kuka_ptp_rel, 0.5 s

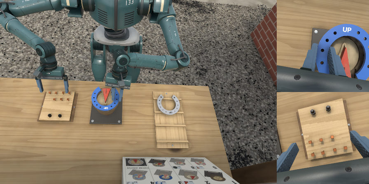R joints 64 74 -75 128 -123 72 58, 429 -294 122, 43 0 -90, 0 -100 0, 110. L joints 68 19 -71 105 -131 97 68, 487 16 160, 42 -7 -90, -13 -99 1, 23. Torso joints 439. Base. Camera 896 26 913, -51 11 -85, 3 99 11

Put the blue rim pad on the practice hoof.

L: PTP_REL {A1 -1.37, A2 0.28, A3 -1.14, A4 -0.34, A5 -1.50, A6 -1.62, A7 0.07}
L: GRIP(0.4)
